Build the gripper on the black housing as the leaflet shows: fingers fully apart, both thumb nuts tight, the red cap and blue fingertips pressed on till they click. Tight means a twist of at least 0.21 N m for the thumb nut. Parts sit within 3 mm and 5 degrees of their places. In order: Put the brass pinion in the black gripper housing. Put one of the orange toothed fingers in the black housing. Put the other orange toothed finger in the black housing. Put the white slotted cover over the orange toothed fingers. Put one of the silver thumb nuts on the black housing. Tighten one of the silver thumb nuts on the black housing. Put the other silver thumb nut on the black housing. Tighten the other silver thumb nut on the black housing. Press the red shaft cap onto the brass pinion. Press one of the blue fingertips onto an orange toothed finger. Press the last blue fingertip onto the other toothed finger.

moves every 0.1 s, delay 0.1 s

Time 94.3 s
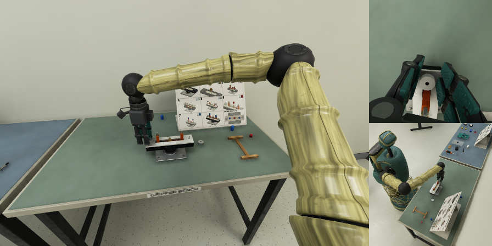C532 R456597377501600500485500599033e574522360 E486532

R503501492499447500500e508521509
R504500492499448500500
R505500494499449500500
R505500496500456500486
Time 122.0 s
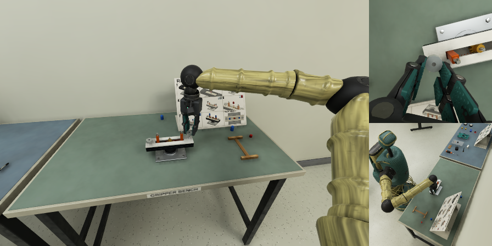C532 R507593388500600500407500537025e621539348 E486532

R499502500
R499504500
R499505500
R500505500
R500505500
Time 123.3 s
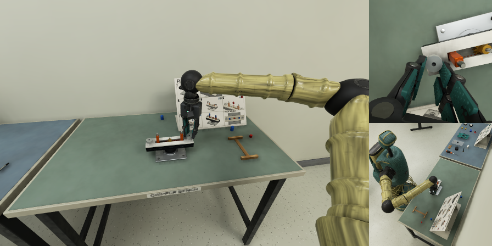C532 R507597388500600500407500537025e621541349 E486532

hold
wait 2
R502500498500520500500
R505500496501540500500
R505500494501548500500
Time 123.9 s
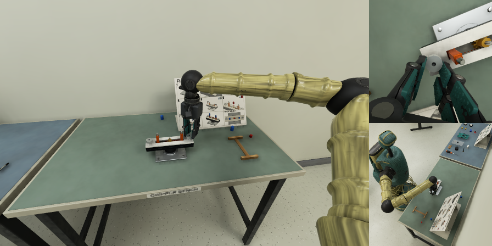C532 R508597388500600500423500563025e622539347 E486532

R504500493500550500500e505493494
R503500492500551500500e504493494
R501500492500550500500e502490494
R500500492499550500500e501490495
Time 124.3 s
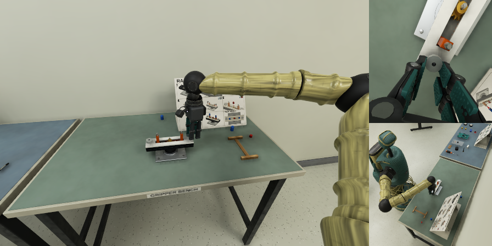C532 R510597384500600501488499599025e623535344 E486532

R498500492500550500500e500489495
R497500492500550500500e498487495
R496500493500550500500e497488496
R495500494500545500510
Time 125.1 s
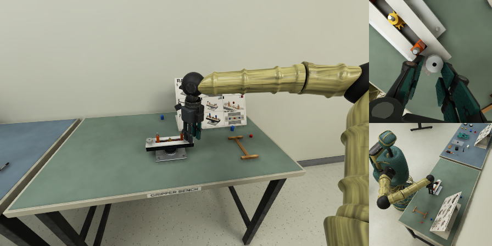C532 R509597381500600500569499572033e622528342 E486532

R504500506500452500500
R503499507500451500500
R500499507499451500500e501513506
R499500508500450500500e499514507
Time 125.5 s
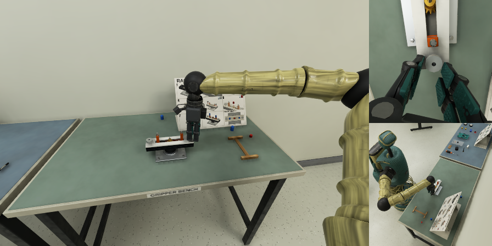C532 R510597384500600500502500600033e623534344 E486532

R498501508500449500500e498512507
R497500507500450500500e496510507
R495499506500450500500e496509507
R494500505500450500500e495509507
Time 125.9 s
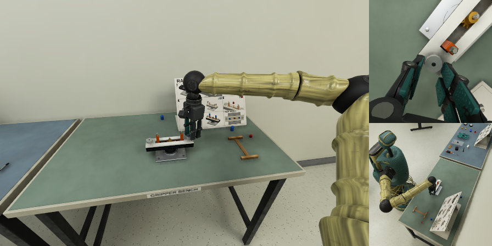C532 R509597387500600500432500573033e622539347 E486532

R494500504500455500486e495508506
R495500502500471500500
R498500500500493500500
R502500498501520500500
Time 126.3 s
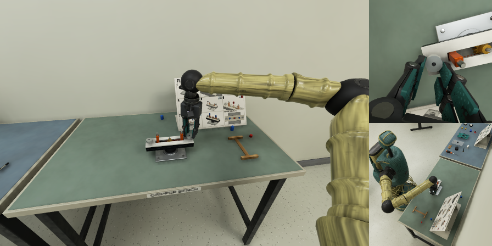C532 R507597388500600500408500538027e621541348 E486532

R505500496501540500500
R505500494500549500500
R504500493500550500490e505493494
R503500492500551500500e504494495
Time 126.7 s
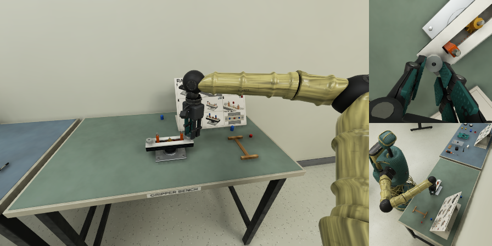C532 R510597386500600501452499588026e623537346 E486532

R501501492500551500500
R500501492500550500500
R498501492500549500500
R497501492500548500500
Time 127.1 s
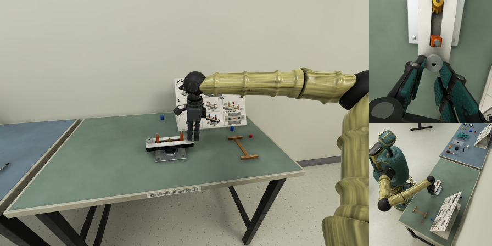C532 R510597383500600500527500596026e623532343 E486532

R496501493500549500500e497490497
R495501494500545500510
R496501496500528500507
R498500499500507500500
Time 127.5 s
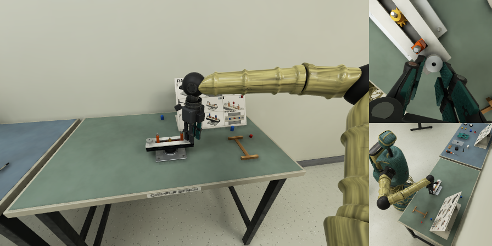C532 R508598380500600500578500563036e622528342 E486532

R502499503500480500500
R504499505500460500500
R504500507500452500500
R502500507500451500500e503515505
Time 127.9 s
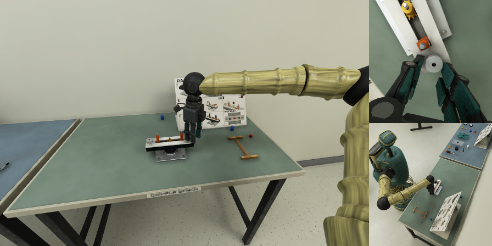C532 R510597382500600501538500592034e623531343 E486532

R501500507500451500500e501515506
R500500508500450500500e499512506
R498500507500450500500e498510506
R496500507500450500500e496510507
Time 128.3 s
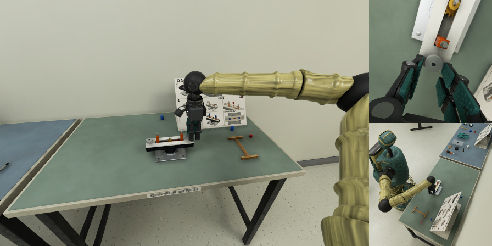C532 R510597385500600500464500593034e623537345 E486532

R495500506500449500500e495509507
R494500505500450500500e494508507
R494500504500455499485e494508507
R496499502500472500500
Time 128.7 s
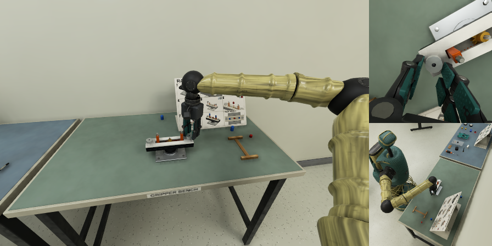C532 R508597388500600500411500545032e621541348 E486532

R499500500500493500500
R502500498501519500500
R505500496500540500500
R505500494500549500500
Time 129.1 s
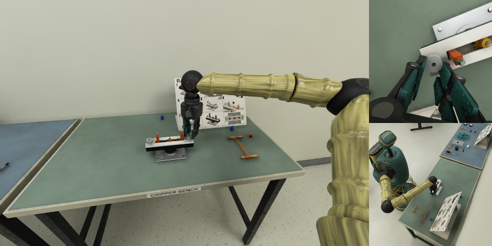C532 R508597387500600500422500563025e622539347 E486532

R505500493500551500490
R503500492500551500500e504492494
R502500492500551500500e502493495
R500500492500550500500e501491495
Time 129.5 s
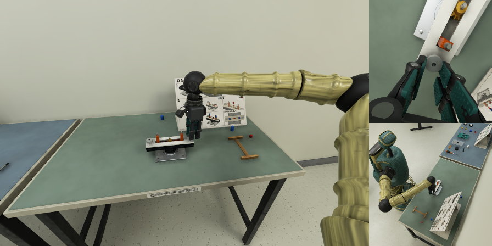C532 R510597384500600500490500599025e623535344 E486532

R498500492500548500500e499489496
R497500492500549500500e498488496
R496500493500549500500e495488497
R495500494500544500500
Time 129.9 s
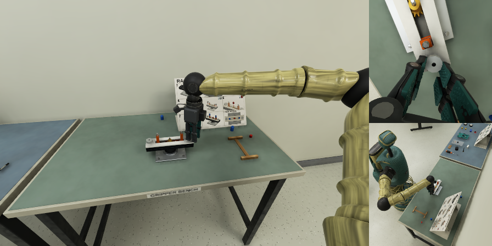C532 R509597381500600500560500580025e623530342 E486532

R497500496500526500500
hold
hold
R500500499500500500510
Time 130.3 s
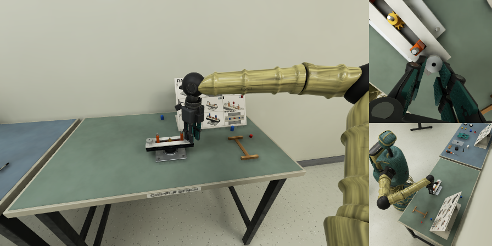C532 R508597380500600500577500563025e622528342 E486532

R499500499500502500508
R499500500500499500500
R502500503500481500500
R504500505500461500500
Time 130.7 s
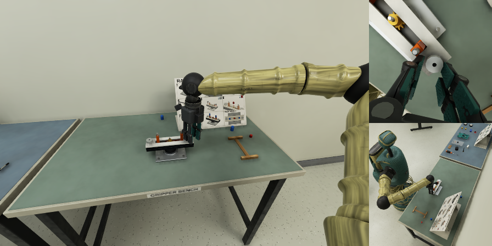C532 R509598381500600500570500571033e622529342 E486532

R504500506500453500500
R502499507500451500500e502514505
R501499507500451499500e501514506
R500500507500451500500
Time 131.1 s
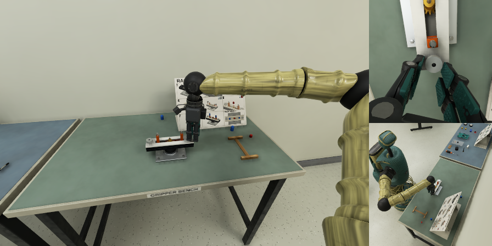C532 R510597384500600500504500600033e623535344 E486532

R498500507500450500500
R496500507500449500500
R495500507500449500500
R495500506500450500500e495511508
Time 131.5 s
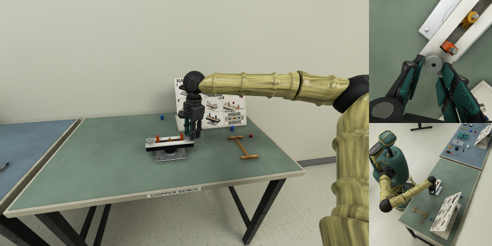C532 R509597387500600500433500574033e622538346 E486532

R494500504500454500486e496510507
R495500502500470500500e497505504
R498500500500491499500e498502502
R502499498500517499500
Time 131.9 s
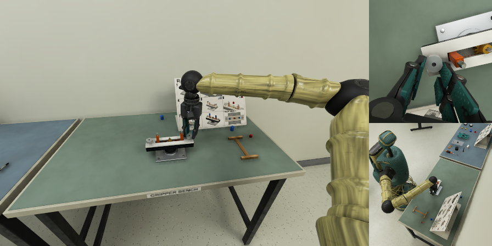C532 R507598388500600500407500538027e621541349 E486532

R505500496500539500500
R505500494500548500500
R504500493500550500490
R503500492500551500500e504492494
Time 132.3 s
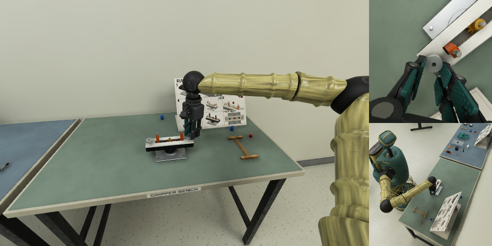C532 R509598386500600500450500587026e623537346 E486532

R501500492500551500500e502492495
R500500491500550500500e501491495
R498500492500549500500
R497500492500549500500
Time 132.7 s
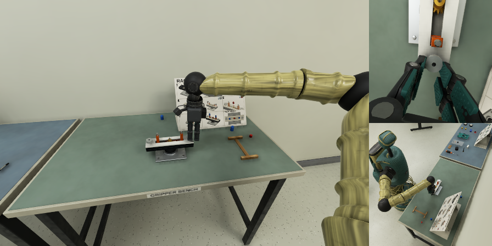C532 R510598383500600500525500597026e623533343 E486532

R495500493500549500500
R495500494500546500510
R496500496500530500507e497494499
R498500499500509500500
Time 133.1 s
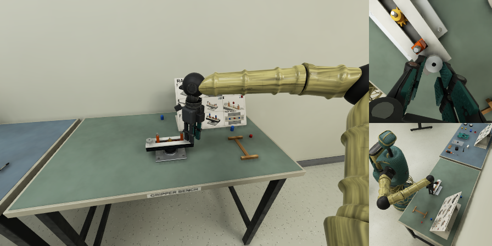C532 R508598380500600500577500564036e622528342 E486532

R502500502500483500500
R504499504500461500500
R503499506500452500500
R502500507500452500500
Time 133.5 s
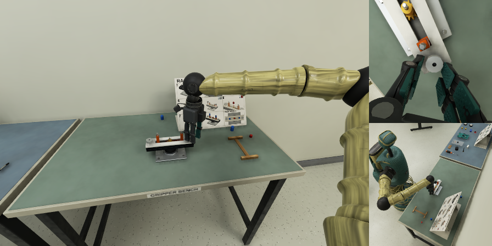C532 R510597382500600500540500592033e623532343 E486532

R501501508500451500500e501514506
R500500508500450500500e499515507
R499500507500450499500
R497500507500449500500
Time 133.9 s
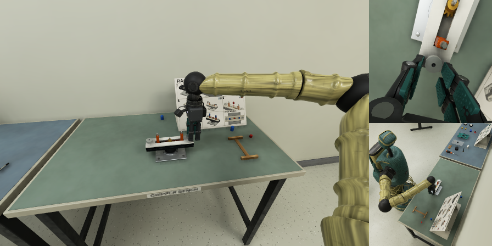C532 R510598385500600500466500594033e623537345 E486532

R495499506500449500500
R494500505500450500500
R494500504500454500485e495509507
R496500503500470500500e496507505
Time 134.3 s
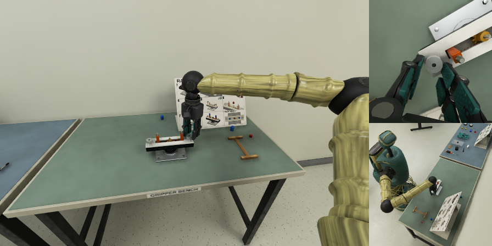C532 R508598388500600500411500545033e621541348 E486532

R498500501500491500500e498502502
R502500498500517500500
R505500496500539500500
R505500494500549499500
